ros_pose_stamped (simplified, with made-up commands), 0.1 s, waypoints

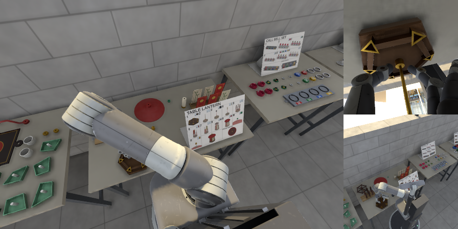R 381 262 816, -50 -9 -86, -18 -96 20, 37, tips 0 -31 176, 30 125 157, 0 29 178, -30 123 159. Base. Camera 9 133 1680, 55 -19 -81, -33 -95 0
pose: {position: {x: 0.3815, y: 0.2617, z: 0.8159}, orientation: {x: 0.957, y: -0.114, z: -0.254, w: 0.076}}
gripper: {position: 0.0370}
thumb: {thumb_x: 0.0000, thumb_y: -0.0314, thumb_z: 0.1758}
index: {index_x: 0.0303, index_y: 0.1249, index_z: 0.1569}
middle: {middle_x: 0.0000, middle_y: 0.0289, middle_z: 0.1777}
ring: {ring_x: -0.0303, ring_y: 0.1229, ring_z: 0.1587}
base: {forward: 0.0000, left: 0.0000, turn_left: 0.000}

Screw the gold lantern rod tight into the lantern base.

pose: {position: {x: 0.3815, y: 0.2617, z: 0.8079}, orientation: {x: 0.957, y: -0.116, z: -0.254, w: 0.076}}
gripper: {position: 0.0373}
thumb: {thumb_x: 0.0000, thumb_y: -0.0325, thumb_z: 0.1759}
index: {index_x: 0.0303, index_y: 0.1239, index_z: 0.1577}
middle: {middle_x: 0.0000, middle_y: 0.0292, middle_z: 0.1778}
ring: {ring_x: -0.0303, ring_y: 0.1241, ring_z: 0.1577}
base: {forward: 0.0006, left: 0.0000, turn_left: -0.001}
